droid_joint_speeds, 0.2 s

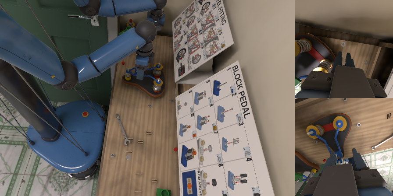R joints -33 17 94 0 -111 38, 460 29 156, 0 -1 -100, -9 -100 1, 53. L joints 17 16 81 -11 -93 71, 519 393 83, 1 21 -98, 100 -2 0, 15. Torso joints 815. Base. Camera 431 -544 865, 7 52 -85, 99 3 11

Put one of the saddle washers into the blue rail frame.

[-0.01, 0.02, -0.03, 0.00, 0.01, 0.01, 0.44, 0.01, 0.01, -0.03, 0.01, 0.01, -0.01, 0.84, 0.000, 0.000, 0.000, 0.00]
